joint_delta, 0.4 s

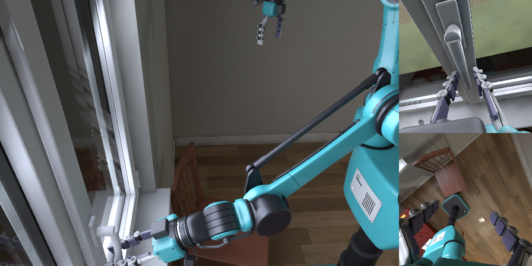R joints 47 11 91 0 90 1, 374 -537 1438, 0 0 -100, -74 -67 0, 116. L joints 14 54 125 28 28 -31, 899 337 1260, 91 0 -42, 0 -100 0, 35. Torso joints 405. Camera 733 756 1889, -4 -81 -58, -100 5 0

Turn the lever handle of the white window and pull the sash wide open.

R500499500500500500500 L501501499506503499465
